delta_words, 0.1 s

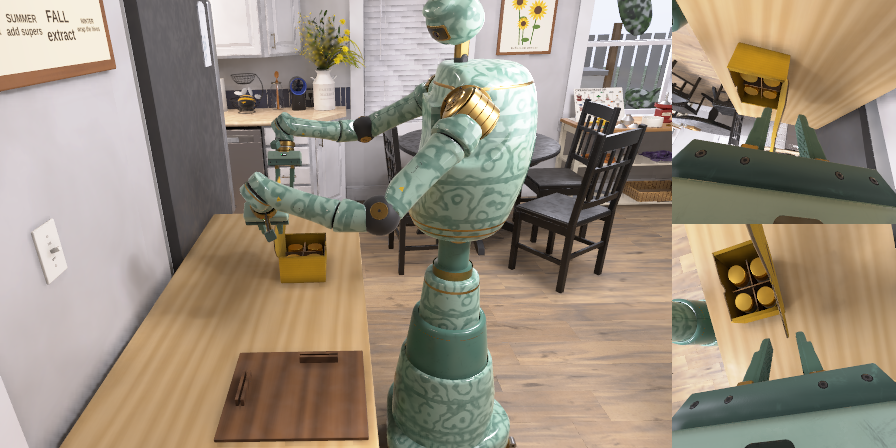R -188 505 1511, -2 93 -38, -100 -1 3, 34. L -191 515 1177, 0 76 65, -100 -1 0, 34. Base. Camera 1597, -1 39 92, 100 3 0

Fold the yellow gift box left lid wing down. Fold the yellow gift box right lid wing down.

R left 1 down 13 near 7 ccw 1 L right 1 down 12 away 7
